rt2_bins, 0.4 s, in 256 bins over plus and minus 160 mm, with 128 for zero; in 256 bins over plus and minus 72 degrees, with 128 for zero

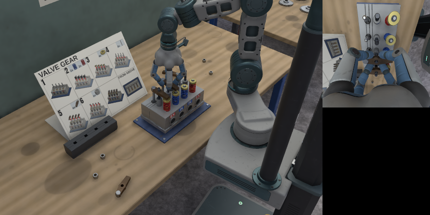R 421 5 185, 0 0 -100, -61 79 0, 29, tips 0 -23 157, 24 0 157, 0 24 157, -24 0 157. Base. Camera -172 883 996, 43 -61 -67, -82 -58 -1

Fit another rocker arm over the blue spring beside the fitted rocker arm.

0 128 128 121 128 128 128 233 128 128 128 128 128 128 128 128 128 128 128 128 128 128 128
